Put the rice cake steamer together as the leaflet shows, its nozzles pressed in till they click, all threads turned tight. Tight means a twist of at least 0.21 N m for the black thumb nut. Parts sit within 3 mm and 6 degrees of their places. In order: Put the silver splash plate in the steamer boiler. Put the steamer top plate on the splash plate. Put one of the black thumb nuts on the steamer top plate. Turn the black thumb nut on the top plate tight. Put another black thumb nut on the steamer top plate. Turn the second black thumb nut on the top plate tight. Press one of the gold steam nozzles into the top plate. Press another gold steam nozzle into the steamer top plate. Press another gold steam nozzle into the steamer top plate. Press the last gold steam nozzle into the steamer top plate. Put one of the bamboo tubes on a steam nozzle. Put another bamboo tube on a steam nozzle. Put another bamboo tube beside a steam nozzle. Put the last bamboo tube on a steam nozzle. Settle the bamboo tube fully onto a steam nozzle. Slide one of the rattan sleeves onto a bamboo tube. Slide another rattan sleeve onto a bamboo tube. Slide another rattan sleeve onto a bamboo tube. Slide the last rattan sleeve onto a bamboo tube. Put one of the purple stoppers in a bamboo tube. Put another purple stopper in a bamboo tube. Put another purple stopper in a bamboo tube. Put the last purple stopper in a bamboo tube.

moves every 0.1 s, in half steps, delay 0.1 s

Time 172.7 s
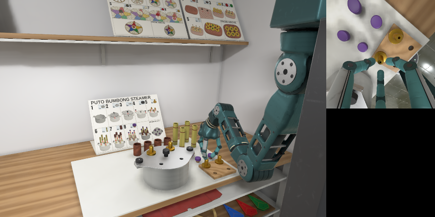C517 R551623479500600500551500414030t500477653i520512653m480512653e573594406

hold
R498500500500500500500
hold
hold
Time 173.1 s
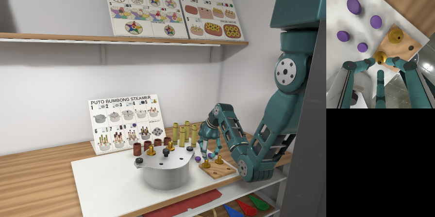C517 R551623479500600500551500414030t500477653i520512653m480512653e573594406

hold
R500508498
R500518498
R498530498
R498538498
